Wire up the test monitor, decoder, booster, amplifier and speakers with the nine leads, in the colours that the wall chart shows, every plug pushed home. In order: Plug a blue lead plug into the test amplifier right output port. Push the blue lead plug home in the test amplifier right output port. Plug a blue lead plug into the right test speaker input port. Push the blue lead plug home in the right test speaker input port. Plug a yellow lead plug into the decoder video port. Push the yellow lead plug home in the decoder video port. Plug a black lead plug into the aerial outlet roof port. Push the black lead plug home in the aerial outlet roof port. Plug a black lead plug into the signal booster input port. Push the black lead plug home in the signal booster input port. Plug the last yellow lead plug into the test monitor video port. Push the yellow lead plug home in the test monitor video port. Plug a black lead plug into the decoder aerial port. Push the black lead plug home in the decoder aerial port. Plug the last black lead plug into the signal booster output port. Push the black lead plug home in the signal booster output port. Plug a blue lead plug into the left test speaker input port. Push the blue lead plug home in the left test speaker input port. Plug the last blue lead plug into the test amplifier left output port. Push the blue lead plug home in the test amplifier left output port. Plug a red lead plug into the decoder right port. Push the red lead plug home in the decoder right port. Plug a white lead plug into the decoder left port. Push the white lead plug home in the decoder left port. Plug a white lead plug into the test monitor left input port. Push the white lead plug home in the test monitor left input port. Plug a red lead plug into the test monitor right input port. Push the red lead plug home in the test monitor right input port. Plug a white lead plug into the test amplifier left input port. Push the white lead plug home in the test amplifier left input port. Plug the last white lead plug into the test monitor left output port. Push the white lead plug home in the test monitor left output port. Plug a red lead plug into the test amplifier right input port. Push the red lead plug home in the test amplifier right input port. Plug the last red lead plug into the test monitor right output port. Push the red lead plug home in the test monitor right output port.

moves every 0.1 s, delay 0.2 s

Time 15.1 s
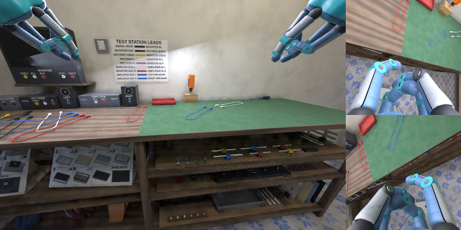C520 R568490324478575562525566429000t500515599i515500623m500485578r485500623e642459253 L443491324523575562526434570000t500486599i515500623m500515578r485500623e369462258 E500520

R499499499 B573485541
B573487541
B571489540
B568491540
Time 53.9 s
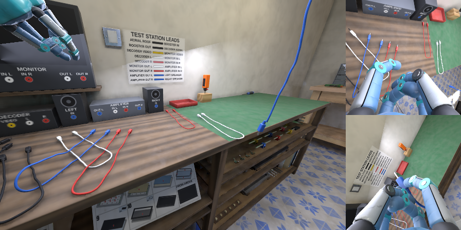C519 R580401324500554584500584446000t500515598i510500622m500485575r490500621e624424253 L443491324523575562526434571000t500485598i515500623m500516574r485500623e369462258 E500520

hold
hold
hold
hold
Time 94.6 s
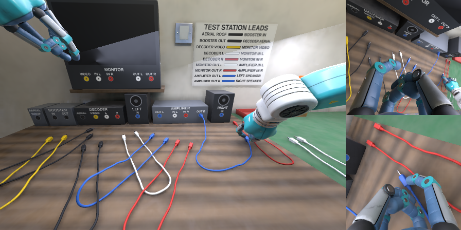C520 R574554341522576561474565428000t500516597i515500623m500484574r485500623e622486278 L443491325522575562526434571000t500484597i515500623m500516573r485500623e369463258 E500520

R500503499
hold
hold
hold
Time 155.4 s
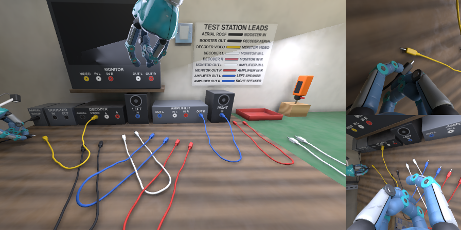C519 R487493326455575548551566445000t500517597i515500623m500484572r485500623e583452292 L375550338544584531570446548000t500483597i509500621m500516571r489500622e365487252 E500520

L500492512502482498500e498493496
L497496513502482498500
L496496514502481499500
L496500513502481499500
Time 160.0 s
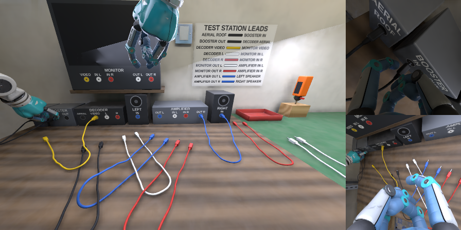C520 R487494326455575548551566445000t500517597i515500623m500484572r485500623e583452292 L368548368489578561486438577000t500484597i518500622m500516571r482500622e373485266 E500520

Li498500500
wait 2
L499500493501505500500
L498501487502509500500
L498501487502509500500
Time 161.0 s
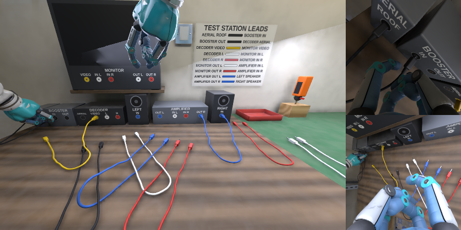C520 R487494326455575548551566445000t500517597i515500623m500484572r485500623e583452292 L367550363497577564496436577000t500484597i515500623m500516571r485500623e369485261 E500520

hold
Li485500494r515500494
Li483500490r518500490
Li483500490r517500490
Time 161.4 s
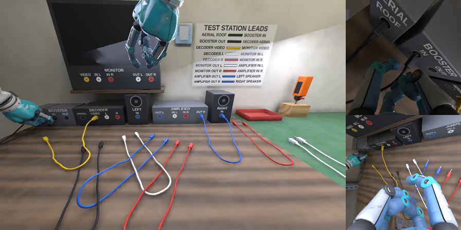C520 R487494326455575548551566445000t500517597i515500623m500484571r485500623e583452292 L367550363497577564496436576000t500483597i512500622m500516571r488500622e369485261 E500520

Li483500488r517500488
Lr517500488
hold
hold
hold
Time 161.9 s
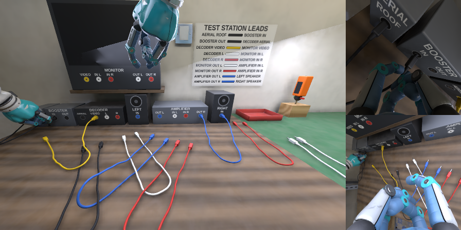C520 R487494326455575548551566445000t500517597i515500623m500484571r485500623e583452292 L367550363497577564496436577000t500483597i507500619m500516571r493500620e369485261 E500520

hold
L501498501
L502497504
L502497506
L502496508
L502496511
L503496513
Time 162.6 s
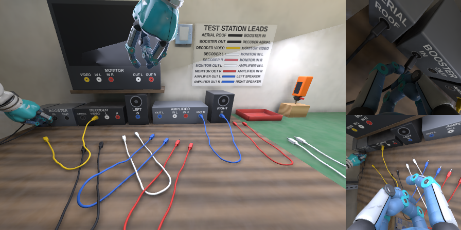C519 R487494326455575548551566445000t500517597i515500623m500484571r485500623e583452293 L367550364497577563496436577000t500484597i507500619m500516571r493500619e370485262 E500520

L503496514
L502496513
L502495513
L502495512
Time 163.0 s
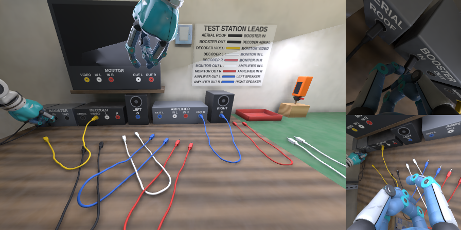C519 R487494326455575549551566445000t500517597i515500623m500484571r485500623e583452293 L368550366497578563496437578000t500483597i507500618m500516571r493500618e372487265 E500520

L501496506
L500497500
L500497499
hold
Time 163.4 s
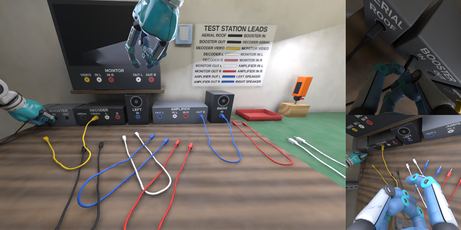C519 R487494326455575548551566445000t500517597i515500623m500484571r485500623e583452293 L368550365497577564496436577000t500484597i507500618m500516571r493500619e371486263 E500520

hold
Li499500498r502500497
Li509500499r491500499
hold
Li509500499r491500499
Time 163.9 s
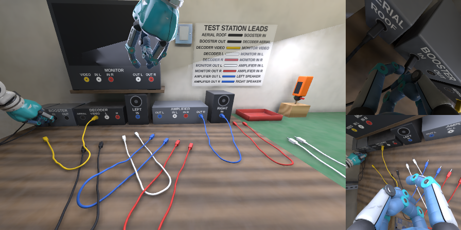C520 R487494326455575548551566445000t500517597i515500623m500484571r485500623e583452292 L368550365497577564496436577000t500483597i509500618m500516571r491500618e371486263 E500520

Li506500503r494500503
L500499499i501500503r500500503
Li497500502r504500502
Li497500502r503500502
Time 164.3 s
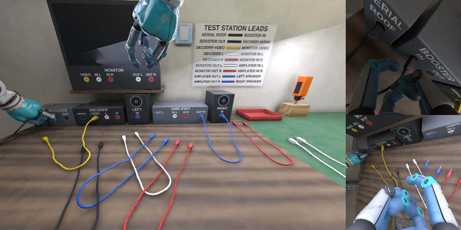C520 R487494326455575548551566445000t500517597i515500623m500484571r485500623e583452292 L368550366497577564496436576000t500483597i517500619m500516571r482500620e371486263 E500520

Li499500503r501500503
hold
hold
hold
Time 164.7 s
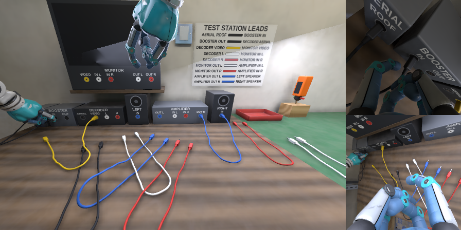C520 R487494326455575548551566445000t500517597i515500623m500484571r485500623e583452292 L368550366497577564496436576000t500484597i515500623m500516571r485500623e371486263 E500520

R500498499500506500500 L500489490500497500500
R499498499500513500500 L502480481500493500500
R499498497501516499500 L504479477500488500500
R500499498501516499500 L509485478500485500500
R500499500500515500500 L513490481500483500500
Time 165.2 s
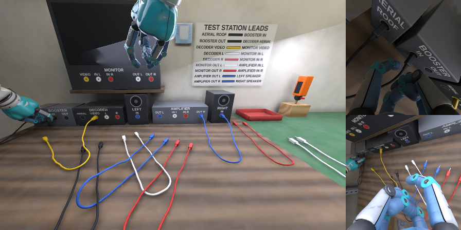C520 R487494326461575553544566439000t500517597i515500623m500484571r485500623e579451292 L368545360492577564491436576000t500483597i515500623m500516571r485500623e367480257 E500520

R499499500500514500500 L516494483500482500500e499494499
R499498499500509500500e489495498 L519497483500482500500
R500498499500504500500 L520499484501482500500
R501498499 L520500485501482499500
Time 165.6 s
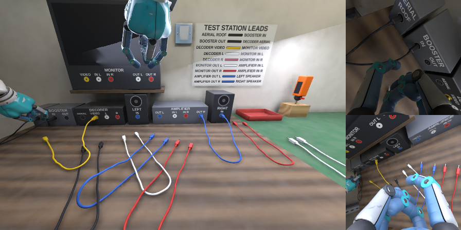C520 R487494326473575560530566431000t500517597i515500623m500484571r485500623e573448292 L374542352476577560473436572000t500483597i515500623m500516571r485500623e366476256 E500520

L520503485500482499500
L520505485500483500500
L520506486500483500500
L518509486500482500500
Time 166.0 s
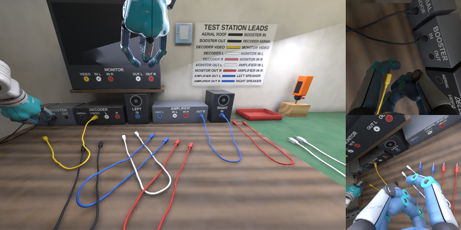C520 R487494326475575561529566430000t500517597i515500623m500484571r485500623e573448292 L382543346462576552455436562000t500483597i515500623m500516571r485500623e368480259 E500520

L517511487500483500500
L516512488500487500500
L513510489500491500500
L507506493500495500500
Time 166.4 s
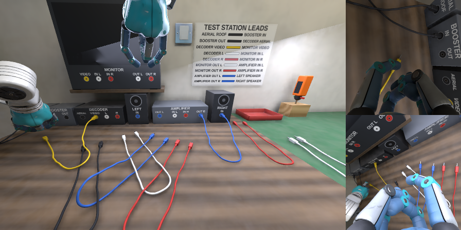C520 R487494326475575561529566430000t500517597i515500623m500484571r485500623e573448292 L389547340450576541441435548000t500483597i515500623m500516571r485500623e373485265 E500520

L503502497
L500499499
hold
L498499500
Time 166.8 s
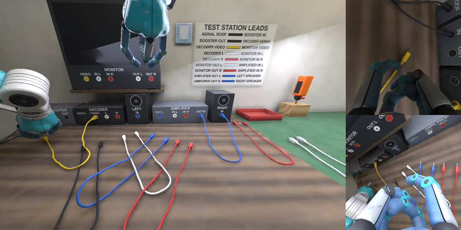C520 R487494326474575561529566431000t500517597i515500623m500484571r485500623e573448292 L392550338448576538438435545000t500484597i515500623m500516571r485500623e374487266 E500520

L491503506
L483508511499499500500e502499503
L485510510e502502502
L491509506e502505501
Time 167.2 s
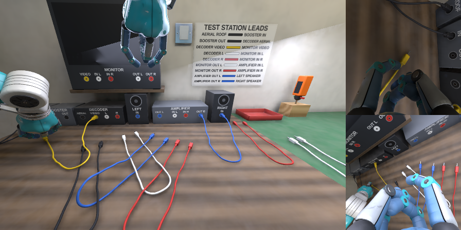C520 R487493326474575561529566431000t500517597i515500623m500484571r485500623e573448292 L388552340447577537438436545000t500483597i515500623m500516571r485500623e374487267 E500520

L496509501
L499507499
L500503499
L500500500
